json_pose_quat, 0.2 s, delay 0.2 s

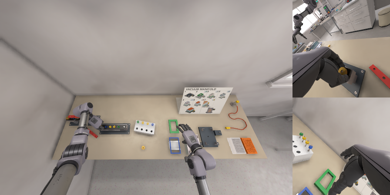R 324 -255 208, 33 9 -94, 91 24 34, 96, tips 15 -12 123, 26 105 124, 5 106 125, -16 106 122, -40 102 103. L 397 400 106, 0 0 -100, 59 80 0, 23, tips 17 -27 124, 22 -64 126, 5 -65 125, -12 -43 56, -28 -40 51. Base. Head 0 62. Camera 224 0 968, 47 0 -88, 0 -100 0
{"right": {"position": [0.324, -0.255, 0.208], "rotation": [0.106, 0.599, 0.782, 0.137], "gripper": 0.096, "thumb": [0.015, -0.012, 0.123], "index": [0.026, 0.105, 0.124], "middle": [0.005, 0.106, 0.125], "ring": [-0.016, 0.106, 0.122], "little": [-0.040, 0.102, 0.103]}, "left": {"position": [0.397, 0.400, 0.106], "rotation": [0.000, -0.313, -0.950, 0.000], "gripper": 0.023, "thumb": [0.017, -0.027, 0.124], "index": [0.022, -0.064, 0.126], "middle": [0.005, -0.065, 0.125], "ring": [-0.012, -0.043, 0.056], "little": [-0.028, -0.040, 0.051]}, "base": [0.000, 0.000, 0.000], "head": [-0.001, 1.081]}

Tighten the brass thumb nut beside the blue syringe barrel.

{"right": {"position": [0.325, -0.255, 0.208], "rotation": [0.107, 0.599, 0.782, 0.138]}, "left": {"position": [0.400, 0.399, 0.106], "rotation": [-0.001, -0.312, -0.950, 0.000], "gripper": 0.033, "thumb": [0.016, -0.021, 0.123], "index": [0.023, -0.072, 0.125], "middle": [0.005, -0.071, 0.125], "ring": [-0.012, -0.042, 0.059], "little": [-0.028, -0.040, 0.053]}}
